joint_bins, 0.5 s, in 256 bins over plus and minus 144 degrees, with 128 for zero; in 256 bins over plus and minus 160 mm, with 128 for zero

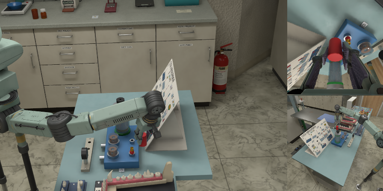R joints 11 102 -83 46 -61 111 76, 791 203 138, -36 23 -91, -53 -85 -1, 35. Torso joints 613. Base. Camera 1444 -910 1090, -43 75 -50, 87 49 -3

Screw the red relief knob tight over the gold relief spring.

132 130 124 137 132 129 119 64 128 128 128 128
